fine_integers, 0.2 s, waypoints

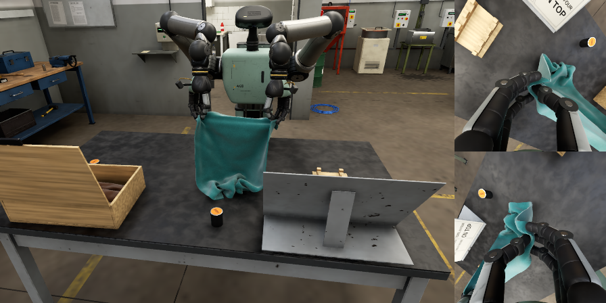R 615 -146 280, 24 2 -97, -69 -70 -18, 3, tips 0 -8 143, 23 2 144, 0 13 147, -23 2 143. L 610 136 270, 22 -1 -98, 56 -82 13, 3, tips 0 12 144, 23 8 142, 0 -9 147, -23 2 146. Base. Camera 1628 130 666, -87 -15 -46, -16 99 -3
61494,-14636,27977,-27858,11582,-3237,316,0,-776,14302,2303,171,14361,0,1310,14693,-2303,221,14334,61031,13607,26954,29108,9148,3126,312,0,1157,14428,2303,833,14224,0,-925,14735,-2303,179,14560,0,0,0

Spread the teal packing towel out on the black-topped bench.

62176,-14951,31673,-27517,11418,-4361,0,0,428,13686,2303,78,14328,0,178,14291,-2303,205,14340,61806,13965,30769,28387,10029,4276,0,0,-775,13415,2303,1040,14068,0,380,14181,-2303,1033,14120,3,-14,0
